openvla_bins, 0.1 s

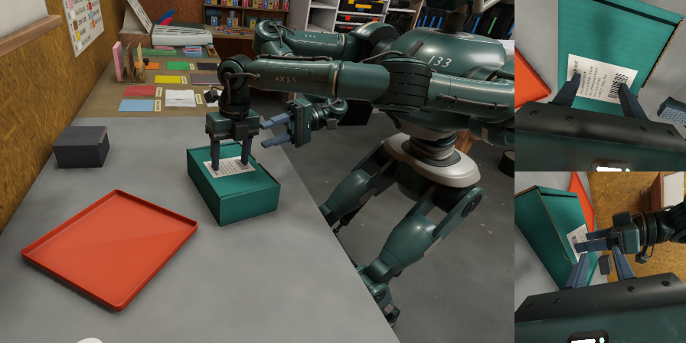R 22 -89 727, -86 35 -36, -8 -80 -60, 40. L -64 -23 714, -11 84 53, 87 -18 46, 65. Base. Camera 460, 9 -83 -54

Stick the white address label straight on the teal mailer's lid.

128 128 128 128 128 128 93 133 118 117 127 128 128 151 128 128 128
